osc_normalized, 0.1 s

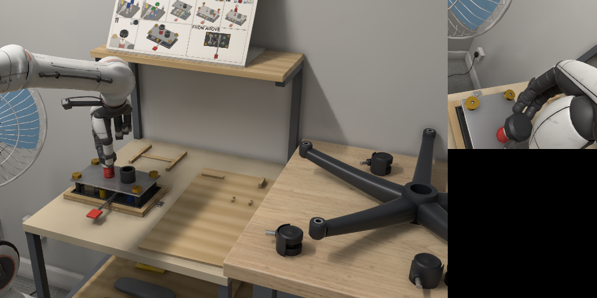R 558 68 125, 0 -1 -100, 71 70 -1, 45, tips 22 33 177, 34 99 179, 9 100 179, -14 57 94, -30 55 85. Base. Camera -494 -786 785, 81 39 -44, 43 -90 1

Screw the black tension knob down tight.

[0.000, 0.000, 0.000, 0.001, -0.003, 0.152, 0.41, 0.000, -0.005, -0.007, 0.001, 0.013, -0.005, 0.000, -0.012, -0.005, 0.000, 0.000, 0.000, 0.000, 0.000, 0.000, 0.000, 0.000, 0.000]
